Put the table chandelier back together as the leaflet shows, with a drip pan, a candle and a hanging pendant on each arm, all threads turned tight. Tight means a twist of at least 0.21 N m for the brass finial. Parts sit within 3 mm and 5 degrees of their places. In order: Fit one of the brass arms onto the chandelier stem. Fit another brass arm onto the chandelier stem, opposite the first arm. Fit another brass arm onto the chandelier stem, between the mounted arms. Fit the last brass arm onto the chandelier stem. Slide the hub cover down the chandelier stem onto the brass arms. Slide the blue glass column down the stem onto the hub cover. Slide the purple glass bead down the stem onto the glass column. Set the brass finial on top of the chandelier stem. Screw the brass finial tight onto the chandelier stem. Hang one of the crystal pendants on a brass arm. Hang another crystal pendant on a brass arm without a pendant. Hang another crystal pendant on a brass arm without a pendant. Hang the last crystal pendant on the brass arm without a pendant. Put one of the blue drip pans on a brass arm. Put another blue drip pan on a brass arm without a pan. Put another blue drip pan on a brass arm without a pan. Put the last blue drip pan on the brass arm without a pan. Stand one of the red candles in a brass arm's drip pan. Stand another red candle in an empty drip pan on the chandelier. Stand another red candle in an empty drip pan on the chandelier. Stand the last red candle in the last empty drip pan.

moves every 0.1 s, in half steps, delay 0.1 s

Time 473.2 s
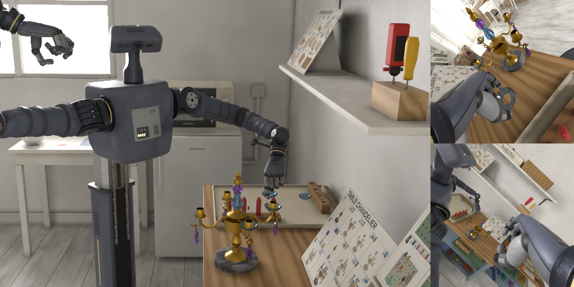C515 R395531586533594510590466527013t518527607i518567608m506543574r490540566l478539560e345571574 L552658678502600500536499593035t515488624i515420625m507456571r490460563l478461557e531607773

L401446441500550500500
L401446441501550502500
L404448443499548503500
L409452447498546501500
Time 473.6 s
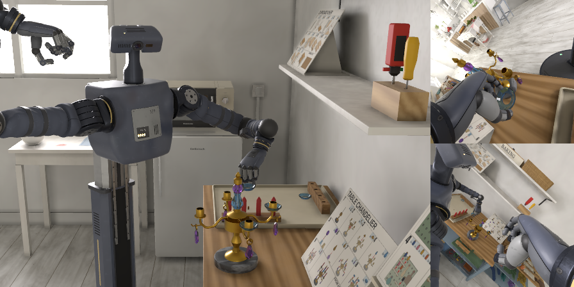C515 R395531586532594510590466527013t518527607i518567608m506543574r490540566l478539560e345571574 L530646665502600500568499573035t515488624i515420625m507456571r490460563l478461557e536616759

L419468453500540500500
L435486461500532500500
L461510478500520500500
L484528493
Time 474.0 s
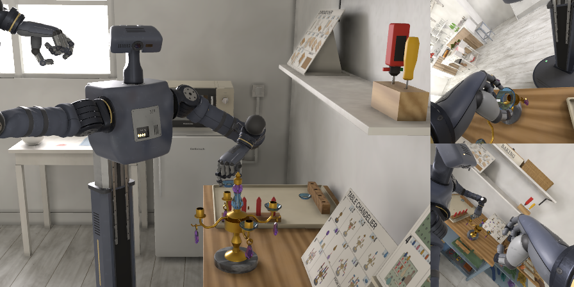C515 R395531586533594510590466527013t518527607i518567608m506543574r490540566l478539560e345571574 L514641656503600499586499551035t515488624i515420625m507456571r490460563l478461557e540623739

L496522500499502503500
hold
hold
hold
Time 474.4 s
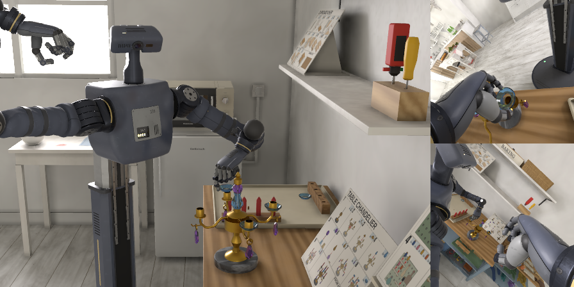C515 R395531587533594510590466527013t518527607i518567608m506543574r490540566l478539560e345571574 L513645656502600499587499550035t515488624i515420626m507456571r490460563l478461557e539625738

hold
hold
hold
L504508500501500502500
L506514499500500504500
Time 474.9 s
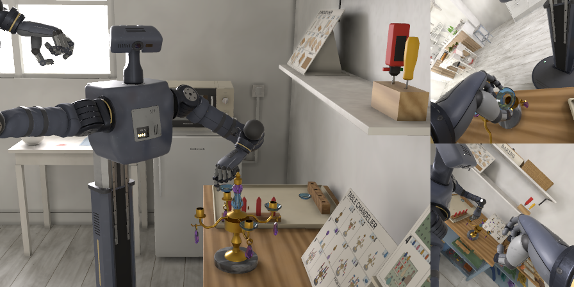C515 R395531586533594510590466527013t518527607i518567608m506543574r490540566l478539560e345571574 L513645655502600499587499550035t515488624i515420626m507456571r490460563l478461557e539625738

L503514498
L502512499
L500508500
hold
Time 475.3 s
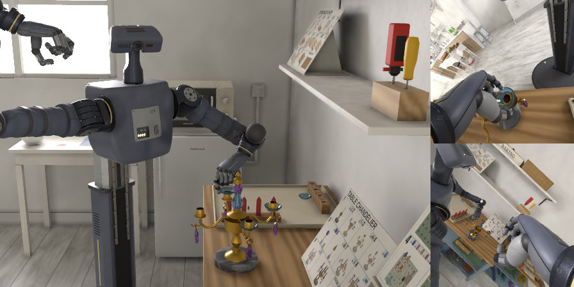C515 R395531586533594510590466527013t518527607i518567608m506543574r490540566l478539560e345571574 L514648655499600499587501550035t515488624i515420626m507456571r490460563l478461557e538626739

hold
L500508500
L500518500
L498522501
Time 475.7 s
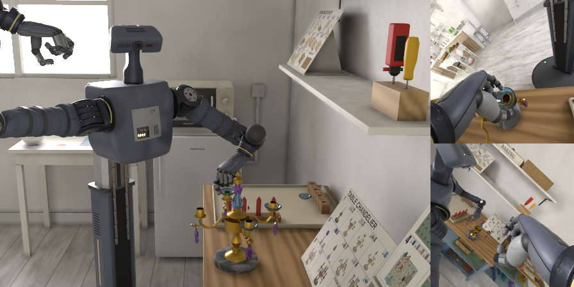C515 R395531586533594510590466527013t518527607i518567608m506543574r490540566l478539560e345571574 L514649655500600499587501550035t515488624i515420626m507456571r490460563l478461557e538626739

L498520501499500498500t500498500i501502500
L500512500t500499500i500501500
Lt500501500i500499500
Lt500502500i500498500
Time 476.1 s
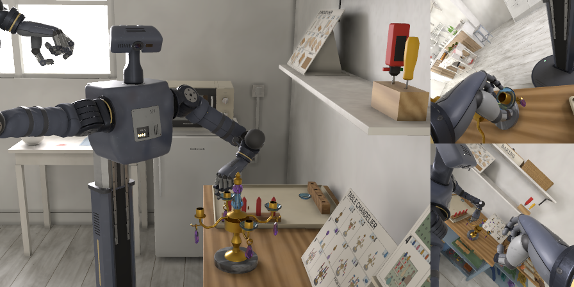C515 R395531586533594510590466527013t518527607i518567608m506543574r490540566l478539560e345571574 L513653655500600498587501550035t515489624i515420626m507456571r490460563l478461557e537627740

Lt500504500i500496500
Lt500505500i500495500
Li500494500m500500501r500500501l500500501
Lm500500502r500500502l500500502
Lm500500503
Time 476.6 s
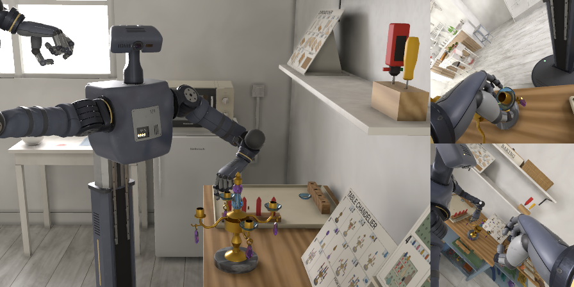C515 R395531586533594510590466527013t518527607i518567608m506543574r490540566l478539560e345571574 L514653655500600498587501550043t514494624i515414626m507456571r490460563l478461557e537627740

Lr500500502
Ll501500501
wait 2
L500478500
L501454502
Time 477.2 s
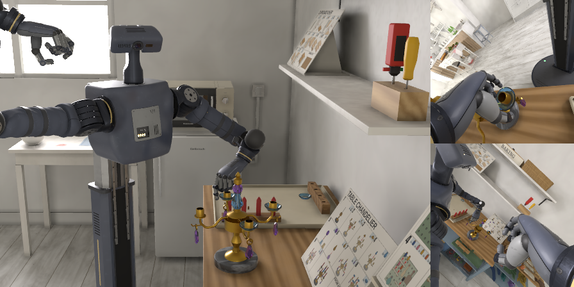C515 R395531586533594510590466527013t518527607i518567608m506543574r490540566l478539560e345571574 L514653655500600498587501550045t515495624i515412626m507456574r490460566l479461560e537627740

L506432506500494500500
L510422513500486500500
L519440526500474500500
L531472540501464502500
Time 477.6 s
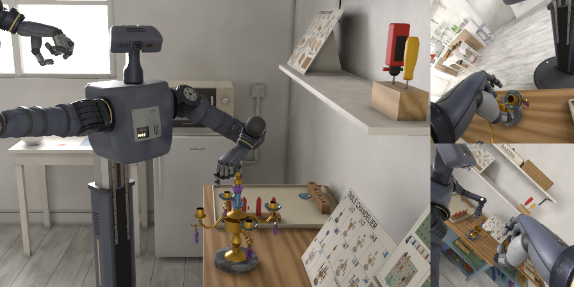C515 R395531586533594510590466527013t518527607i518567608m506543574r490540566l478539560e345571574 L515639656501600498584501554045t515495624i515412626m507456574r490460566l479461560e540622739

L540500551501454502500
L545518557500446500500
L546526559500442500500
L546528559500442500500
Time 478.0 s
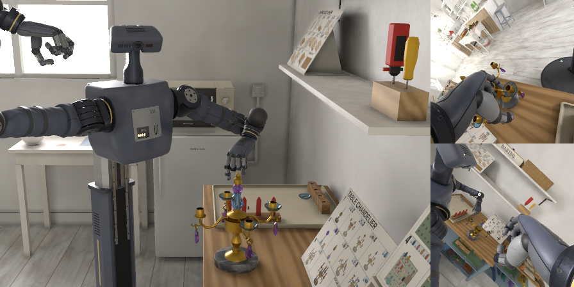C515 R395531586533594510590466527013t518527607i518567608m506543574r490540566l478539560e345571574 L523637667501600499561501579045t515495624i515412626m507456574r490460566l479461560e537614759

L541524553500450500500e469366593
L533520543500458500500
L533520539500460500500e486322524
L540524547500452500500e479336503
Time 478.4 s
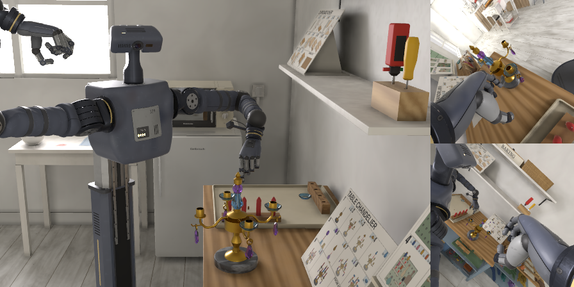C515 R395531587533594510590466527013t518527607i518567608m506543574r490540566l478539560e346571574 L533644680501600499523500597045t515495624i515412626m507456574r490460566l479461560e530576780

L550524557500444500500i500499500e472366495
L550524561500442500500e475404491
L547526561499442498500e474456507
L547526561500442500500
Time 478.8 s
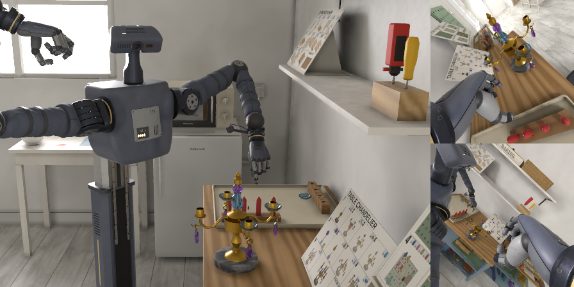C515 R395531586533594510590466527013t518527607i518567608m506543574r490540566l478539560e346571574 L542648690500600500486500599045t515495624i515412626m507456574r490460566l479461560e526556779

L549526560500442500500t500501500
L548528558502442499500
L548528558502442499500
L548528558500440500500
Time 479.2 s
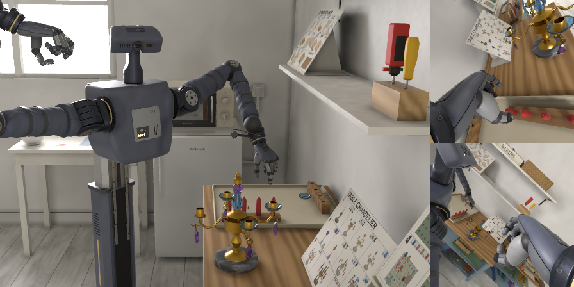C515 R395531587533594510590466527013t518527607i518567608m506543574r490540566l478539560e346571574 L553655705500600500440500580046t515495624i515411626m507456574r490460566l479461560e518561787

L548528558500440500500
L550526557502442499500
L548526558502442499500
L548528558502442499500
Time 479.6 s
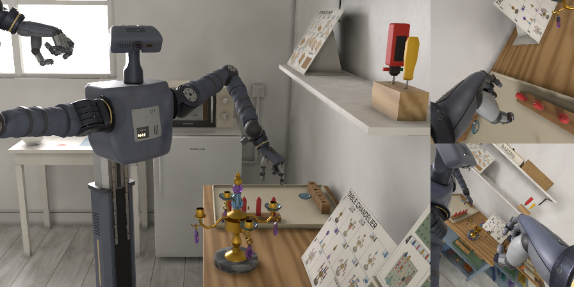C515 R395531586533594510590466527013t518527607i518567608m506543574r490540566l478539560e346571574 L564661718500600500411500546046t514495624i515411626m507456574r490460566l479461560e517565789

L548528558502442499500i500499500
L546528559501442502500
L546526559501442502500
L546526559502442499500
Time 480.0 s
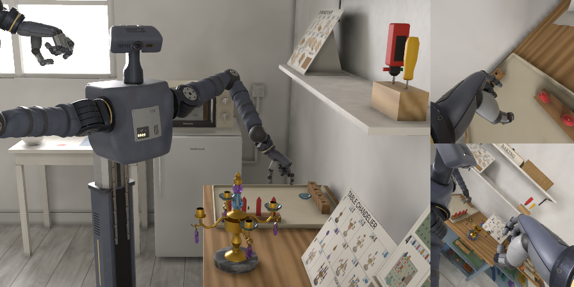C515 R395531586533594510590466527013t518527607i518567608m506543574r490540566l478539560e346571574 L573667730499600500400499509047t515495624i515411626m507456574r490460566l479461560e519569789

L549526560502442499500
L548528558500442500500
L548528558500442500500
L546526559502442499500
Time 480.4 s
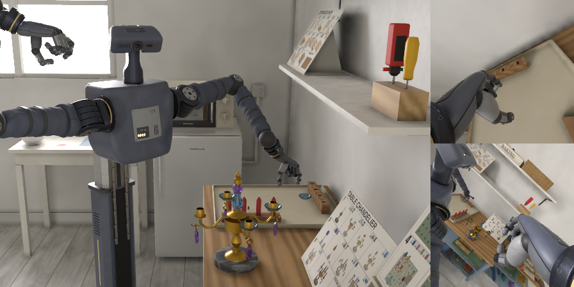C515 R395531586533594510590466527013t518527607i518567608m506543574r490540566l478539560e346571574 L584673743499600500406499465047t515495624i515411626m507456574r490460566l479461560e523575786

L546526559502442499500t500501500
L548526558501442502500
L548526558501444502500
L544524555502446499500
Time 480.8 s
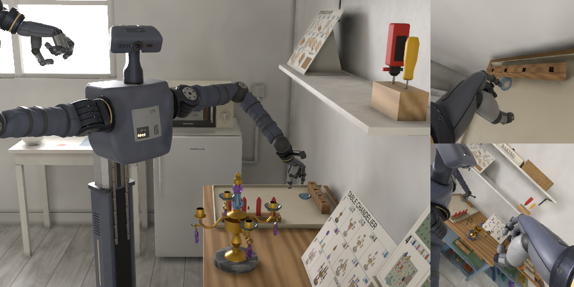C515 R395531586533594510590466527013t518527607i518567608m506543574r490540566l478539560e346571574 L595679756498600500431499428047t514496624i515411626m507456574r490460566l479461560e529583781

L542524552502448499500
L539526549502452499500
L533528543502458499500
L522532527502474499500
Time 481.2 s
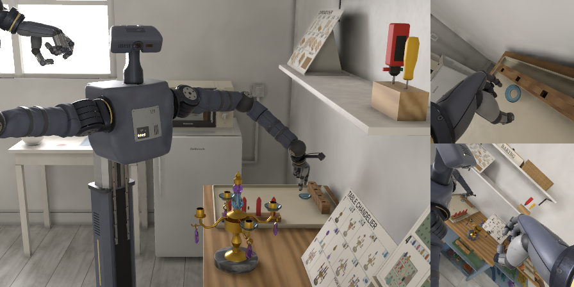C515 R395531586533594510590466527013t518527607i518567608m506543574r490540566l478539560e345571574 L604684768498600499465499406047t515496624i515411626m507456574r490460566l479461560e535592774

L509534511502490499500
L502520503
hold
L501498502500500500500
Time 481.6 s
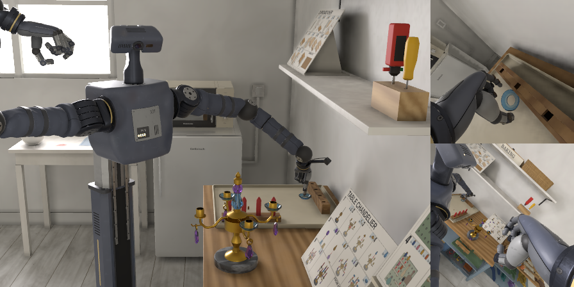C515 R395531586533594510590466527013t518527607i518567608m506543574r490540566l478539560e346571574 L607691771499600500477499403047t515496624i515411626m507456574r490460566l479461560e537598769

hold
L500500500
L499504498
L500518500499500498500
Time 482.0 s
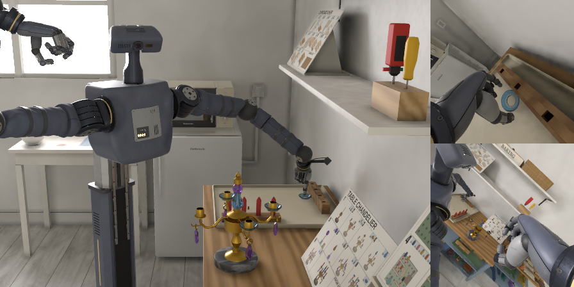C515 R395531586533594510590466527013t518527607i518567608m506543574r490540566l478539560e346571574 L607691772499600500477499403047t515496624i515411626m507456574r490460566l479461560e537599769

L500530500500500496500
L497528499
L498520501500500500500
L500510500
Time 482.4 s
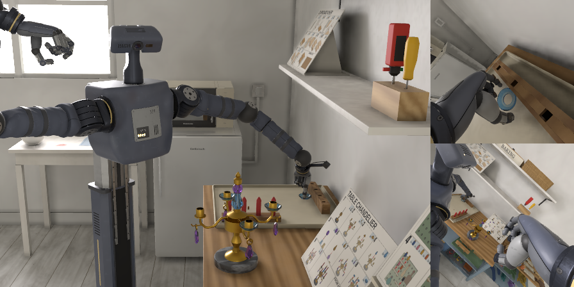C515 R395531586533594510590466527013t518527607i518567608m506543574r490540566l478539560e346571574 L607696771500600500477500403047t515496624i515411626m507456574r490460566l479461560e537601767

hold
hold
Lt500495500i500504500
Li500509500
Li500504500
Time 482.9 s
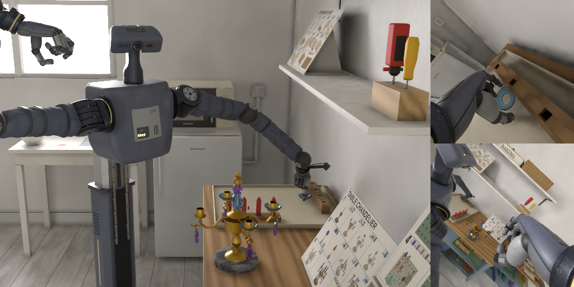C515 R395531586533594510590466527013t518527607i518567608m506543574r490540566l478539560e346571574 L607697771500600499477499403044t515494624i515413626m507456574r490460566l479461560e538602766

Lt500496500i500504500
Lt500496500i500503500
hold
Lt500496500i500504500
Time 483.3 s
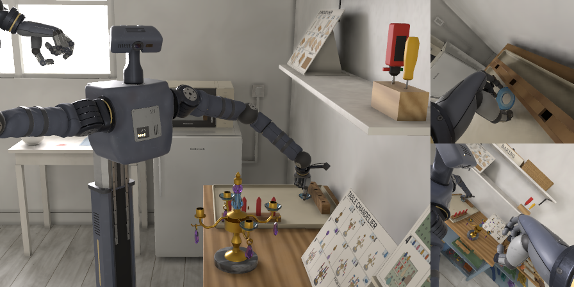C515 R395531586533594510590466527013t518527607i518567608m506543574r490540566l478539560e346571574 L607697771500600499477499403036t515489624i515419626m507456574r490460566l479461560e538602766

Lt501488499i501512499m500500497r500500497l500500498
Lt502480498i502520497
Lt502482498i502518497m500500497r500500497l501500497
Lt501485498i501515498m500500497r500500497l501499497
Lt500489499i501511499m500500497r500500497
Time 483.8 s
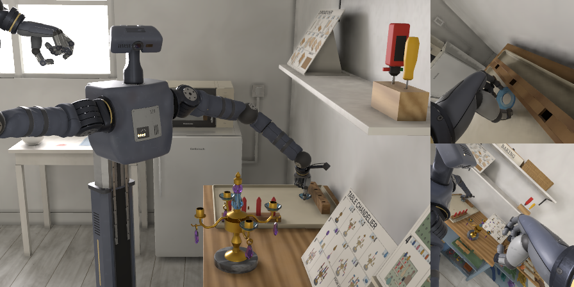C515 R395531586533594510590466527013t518527607i518567608m506543574r490540566l478539560e346571574 L607697771500600499477500403033t515487625i515421625m507456571r490460563l479461557e538602766

Lt500492499i501508499m500500497r500500497l500500498
Lt500494499i501506499m500500497r500500497l500500498
Lt500496500i500505500r500499498
L499496498500502500500t500497500i500503500r499499500l500499500
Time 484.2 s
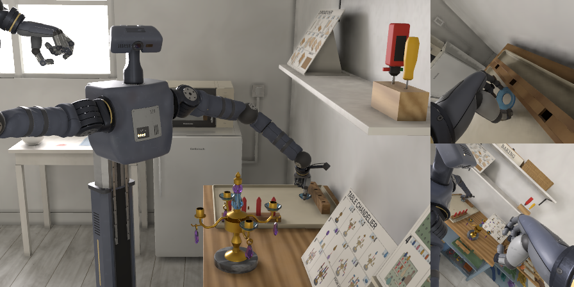C515 R395531586533594510590466527013t518527607i518567608m506543574r490540566l478539560e346571574 L607697771500600499477499403034t515488624i515421625m507456567r490460559l479460554e538602766

L493482492500508500500m500500502r499499502l500500501
L485470481500516500500t500497500i500502500m500500503r500500503l500500502
L472468463500528500500t500498500m500500504r500500503l500501502
L460470449500540500500l500501502
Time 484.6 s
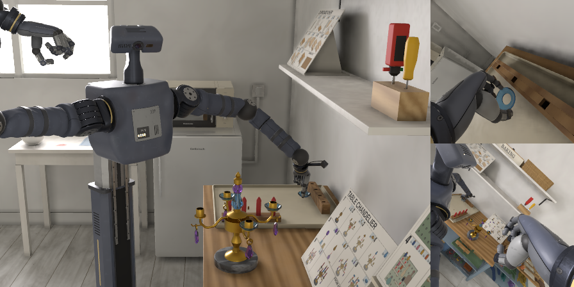C515 R395531586532594510590466527013t518527607i518567608m506543574r490540566l478539560e346571574 L605693768500600500468500405035t515488624i515420626m507456569r490459561l479460555e536598770

L454468441500548500500m500500502r500500502
L451468436498550501500t500496500i500503500
L447466429498554501500i500504500r500501500
L445464425498558501500t500495500m500500499r500500499
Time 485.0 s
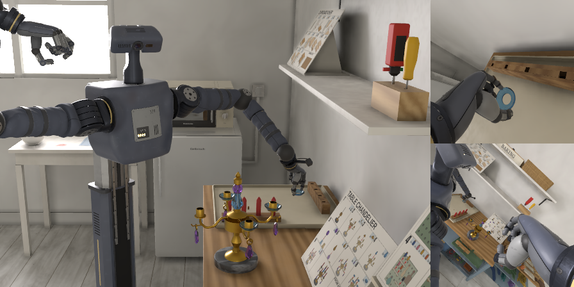C515 R395531586532594510590466527013t518527607i518567608m506543574r490540566l478539560e346571574 L593684753500600500432500427035t515488625i515420626m507456571r490459563l478461557e531586779

L444464424498560501500t500496500
L442464425498560501500t500497500
L442462425498558501500i501503500
L445462425498558501500t500498500m500500501e480478518
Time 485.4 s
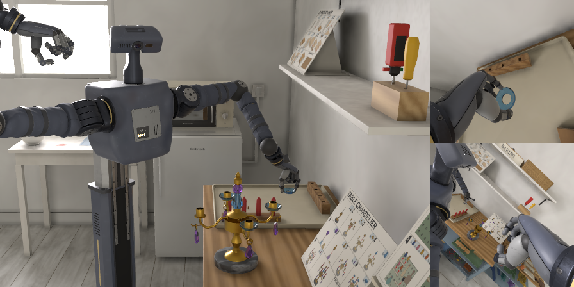C515 R395531586532594510590466527013t518527607i518567608m506543574r490540566l478539560e346571574 L582677738500600500409500460035t515488625i515420626m507456570r490459563l478461557e527580783

L445464425501560502500r500500501
L444464424500560500500
L442464425498560501500t500496499i500504499
L443462426499558503500t500495499m500500499r500500499
